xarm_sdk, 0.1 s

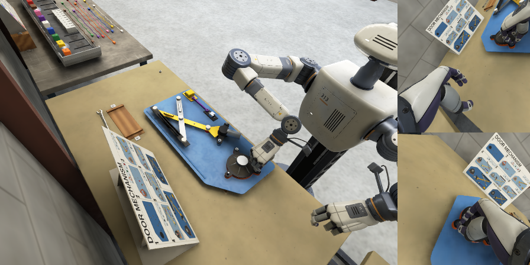R 438 19 53, 7 0 -100, 99 15 7, 0, tips 18 37 123, 16 55 124, 7 45 63, -10 43 56, -22 42 51. L 421 297 163, 0 0 -100, -91 42 0, 47, tips 15 -16 124, 24 -78 125, 6 -78 125, -10 -41 66, -21 -39 60. Base. Camera 901 302 826, -32 -55 -77, -89 44 6
right.set_servo_cartesian([438.3, 19.2, 53.3, 176.1, 0.4, 98.6])
right.set_gripper_position(0)
right.move_thumb(17.6, 36.8, 122.9)
right.move_index(16.3, 54.7, 124.4)
right.move_middle(6.6, 44.8, 62.6)
right.move_ring(-10.1, 43.0, 56.3)
right.move_little(-22.0, 42.1, 51.2)
left.set_servo_cartesian([421.2, 297.0, 162.9, -179.9, -0.2, -115.1])
left.set_gripper_position(412)
left.move_thumb(15.3, -16.1, 124.4)
left.move_index(23.9, -77.6, 125.3)
left.move_middle(6.3, -77.6, 125.3)
left.move_ring(-9.8, -40.6, 65.8)
left.move_little(-21.1, -38.8, 60.0)
base.move(0.0, 0.0, 0.0)

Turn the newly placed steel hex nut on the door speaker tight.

right.set_servo_cartesian([437.6, 26.2, 53.5, 176.1, 0.1, 98.8])
right.move_thumb(22.6, 49.8, 117.9)
right.move_index(18.3, 42.7, 119.4)
right.move_ring(-9.8, 43.2, 56.6)
right.move_little(-21.6, 42.1, 51.1)
left.set_servo_cartesian([421.3, 299.0, 162.2, -179.9, -0.3, -115.1])
left.set_gripper_position(410)
left.move_thumb(15.4, -16.2, 124.4)
left.move_index(23.9, -77.5, 125.3)
left.move_middle(6.4, -77.5, 125.3)
left.move_ring(-9.8, -40.7, 65.8)
left.move_little(-20.9, -38.7, 60.0)
